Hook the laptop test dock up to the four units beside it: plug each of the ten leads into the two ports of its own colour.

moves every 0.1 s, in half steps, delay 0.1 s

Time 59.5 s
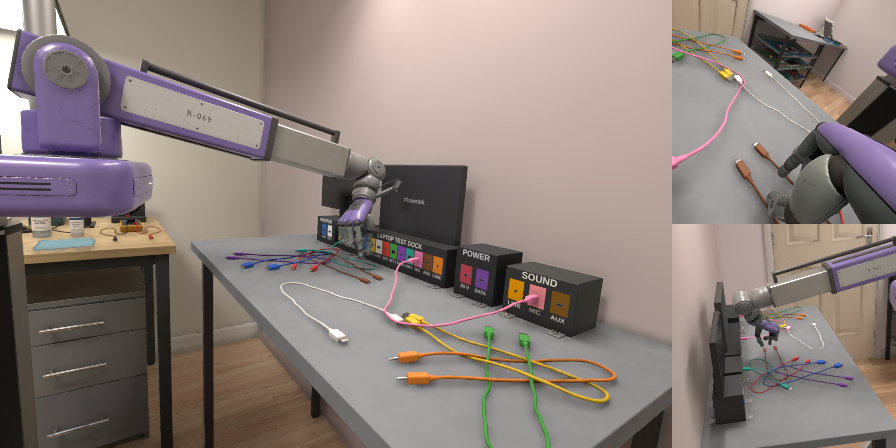C508 R519548463520598491439505421005t515531622i515565623m506537586r492531578l482532570e502493480

R504502490
R500500496500502500500
hold
R498498499
R501500498t500498500i500502500
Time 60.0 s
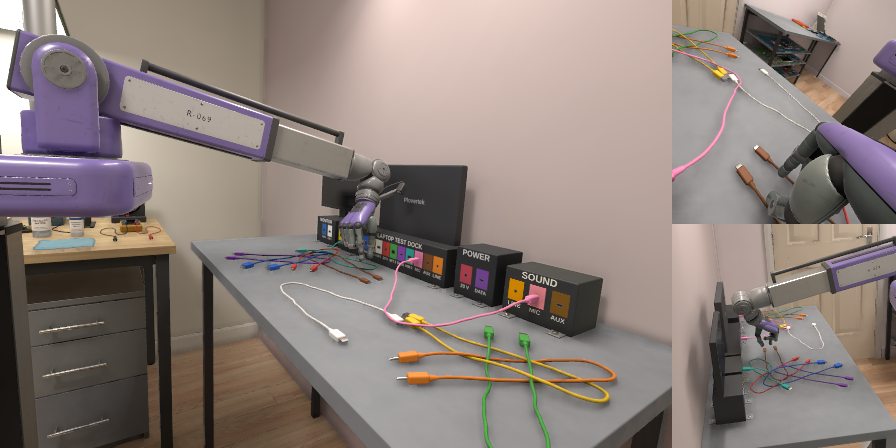C508 R520548461519598490435505424005t515531622i515565623m506537586r492531578l482532570e504494477

R508506491
R515516479502502501500
R520524472502504501500
R522530472502504501500
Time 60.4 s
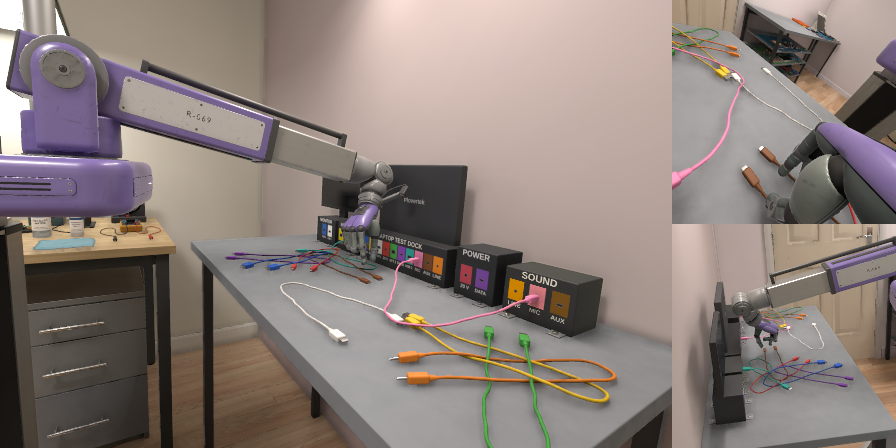C508 R522551459518598490435505424008t515529622i515567623m506537587r492531578l482532570e506495476

R519530477502502501500
R513528482
R507522488
R503516495
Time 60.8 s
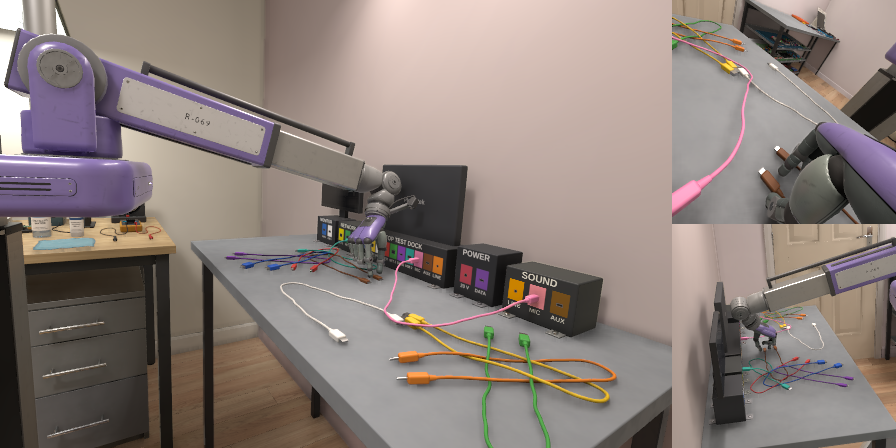C508 R525557455517598491434505425008t515529622i515567623m506537587r492531578l482532570e510501472

R499508497
Rt500502500i499502500
Rt500505500i500499500
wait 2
Rt500505500i500498500
Rt500505500
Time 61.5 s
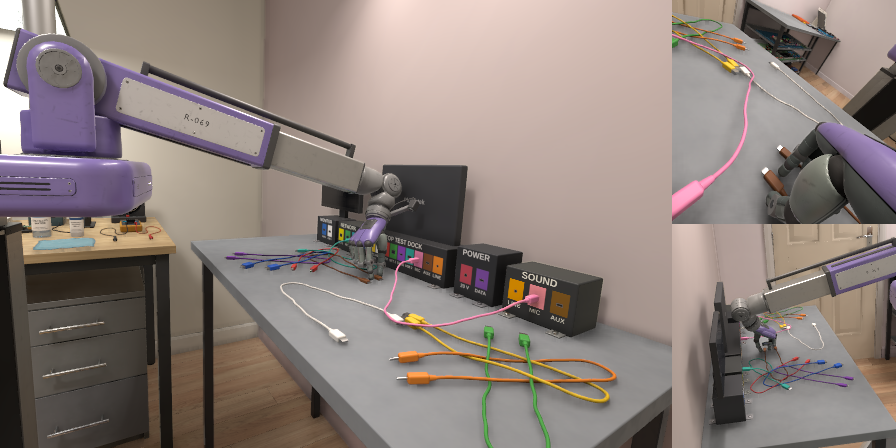C508 R525558455518598491434505425006t515531622i515566623m506537587r492531578l482532570e511502471

Ri500497500
Rt500505500i501496500
Rt500505499i501495499
R499506497t500506499i501495499
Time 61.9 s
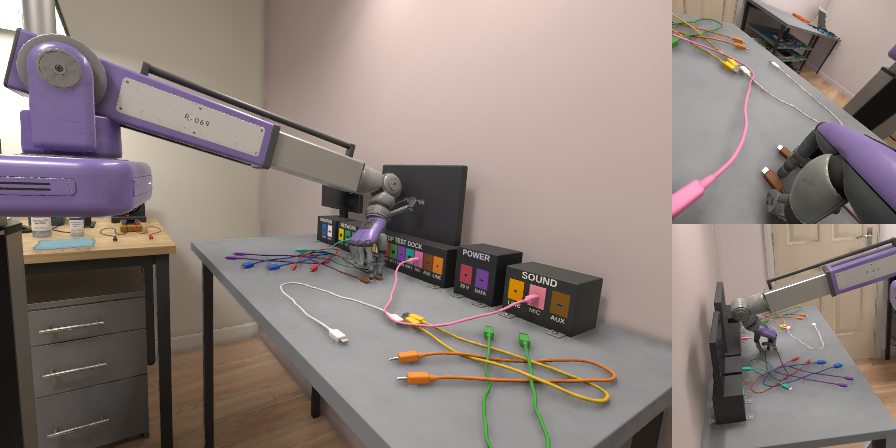C508 R525558455518598491434505425003t515532623i516563622m506537587r492531578l482532570e511502471

Rt500506499
Rt500501499i499503500
Rt500505498i500498500m500499498r500500498l501500499
Rt501509496i501493498m501498496r500499496l501499496
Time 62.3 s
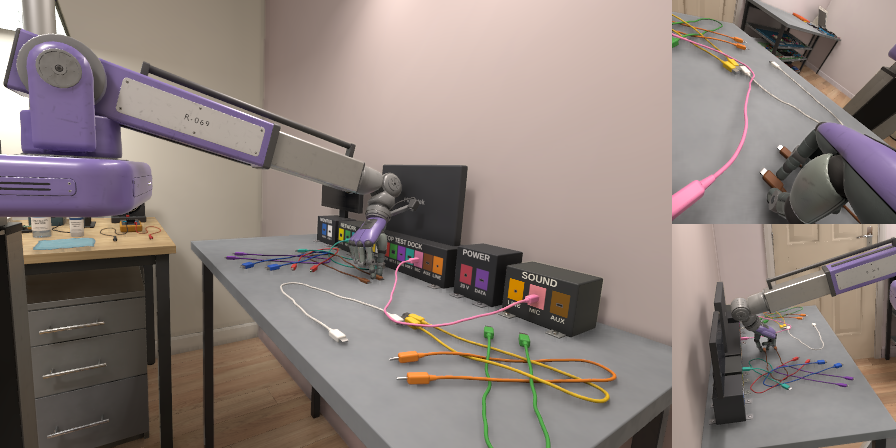C508 R526558455518598491434506425000t515534622i516561622m506537587r492531578l482532570e511502471

Rt501511496i501491498m501498496l502499496
Rt501511497i501491498m501498496r500499496l501499496
Ri501492498m500498496r500499496l501499496
Rm500498496r500499496l501499496
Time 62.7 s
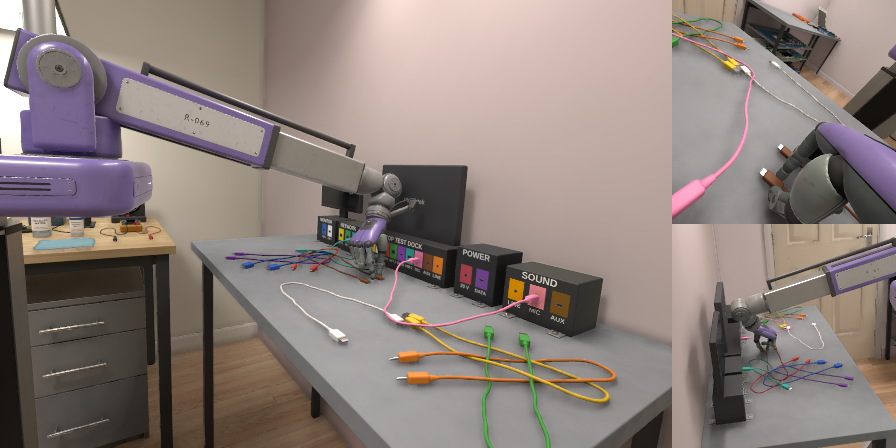C508 R526558455518598491434505425000t515536621i516559622m507535583r492530575l483531566e511502471

Rt501513496i502490497m500499496r500499496l501500496
Rm500499496r500499496l501500496
R498496496m500499496r500499496
R496482495m500499496r500499496l500500497
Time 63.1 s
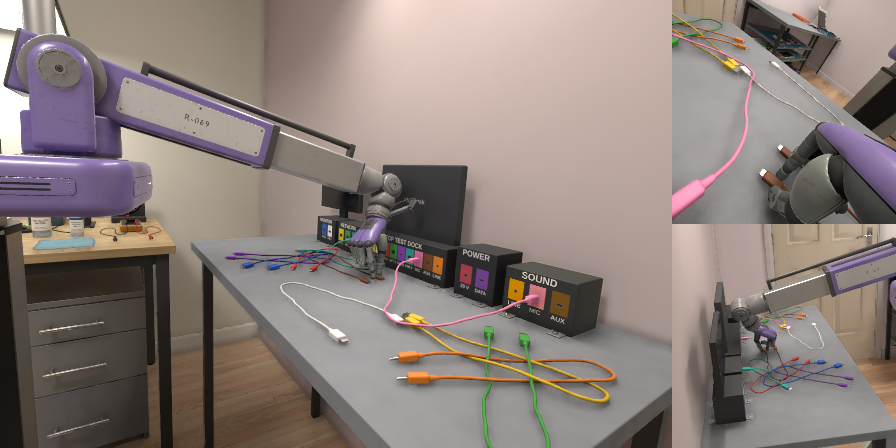C508 R526558455518598491434505425000t515536621i517559622m507533578r492529570l484531561e511502471

R496462495500496500500t501510497i501491498m500499496r500499496
R497444493500488500500t501505499i500494499m500500497r500500496
R501444494500478500500t502504499i500495499m500501499r500501498l500500502
R507456493499468502500m500501502r499501500l500500503
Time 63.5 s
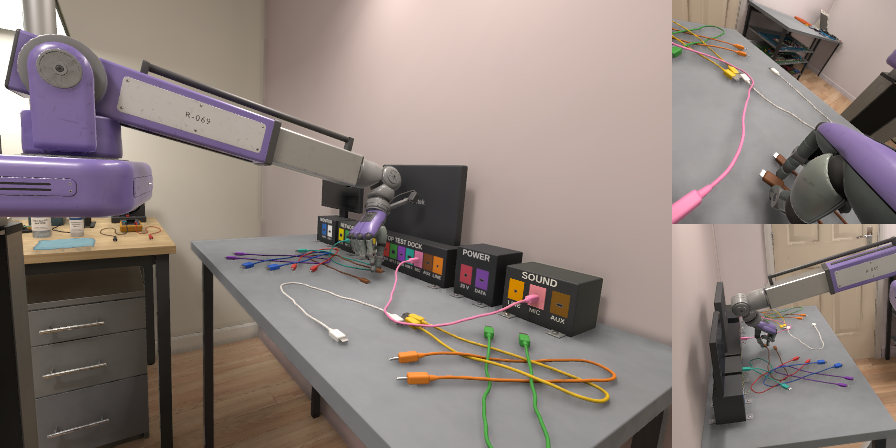C508 R525552454518598492436505423000t514537622i517560622m507532573r492528566l483531558e509496471

R513470491499462502500t502506498m500501503r499501501l500500504
R515482491500460500500
R513490491500462500500
R511494490500460500500
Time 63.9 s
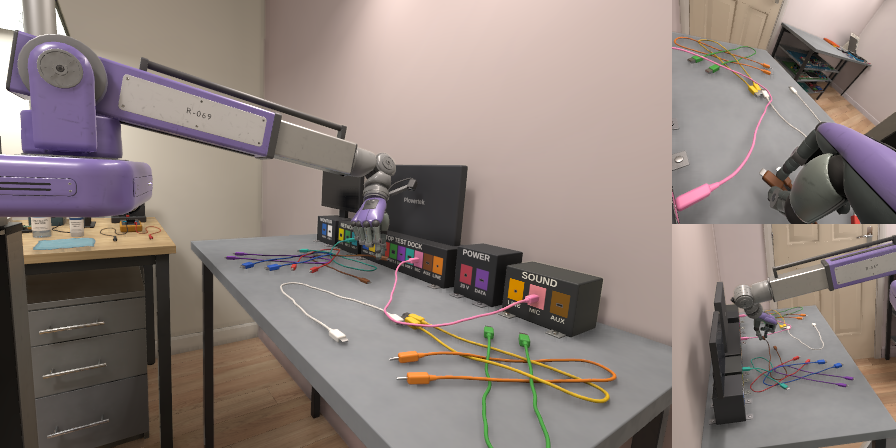C508 R527545453518598496457504410000t515536622i516560622m507533575r492529568l483531560e505491470

R511496490498460499500
R511496490499460497500m500500501r500501500l501500502
R509498489501460498500
R510498487500460500500t501508498i500495499r500500499
